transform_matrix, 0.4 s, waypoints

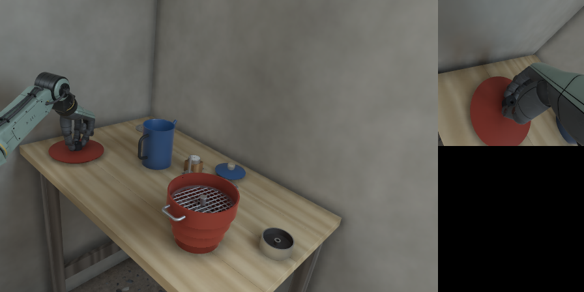R 490 142 34, 0 0 -100, 95 32 0, 20, tips 20 35 148, 32 72 150, 8 76 150, -14 52 67. Base. Camera -172 -747 589, 79 43 -43, 53 -84 14
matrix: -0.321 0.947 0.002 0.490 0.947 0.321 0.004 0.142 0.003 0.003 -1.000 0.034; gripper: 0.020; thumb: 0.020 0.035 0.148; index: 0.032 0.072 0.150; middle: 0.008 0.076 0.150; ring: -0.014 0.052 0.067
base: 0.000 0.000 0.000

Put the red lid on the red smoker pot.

matrix: -0.304 0.953 0.003 0.489 0.953 0.304 0.005 0.131 0.003 0.004 -1.000 0.094; gripper: 0.005; thumb: 0.023 0.065 0.138; index: 0.029 0.058 0.145; middle: 0.007 0.059 0.143; ring: -0.014 0.051 0.067
